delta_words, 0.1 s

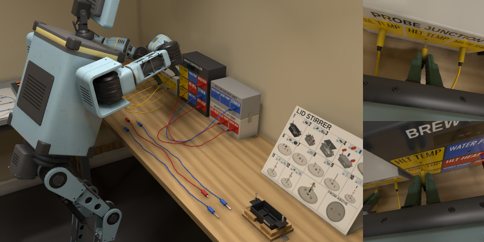R -17 798 2049, 51 79 33, 51 3 -86, 10. L -118 915 2212, 47 84 25, 50 -3 -86, 9. Base. Camera 970, 0 47 88, 100 0 0

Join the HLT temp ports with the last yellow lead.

R right 6 away 3 tipaway 0 close 10 L right 6 away 4 tipaway 0 close 9 B500500500
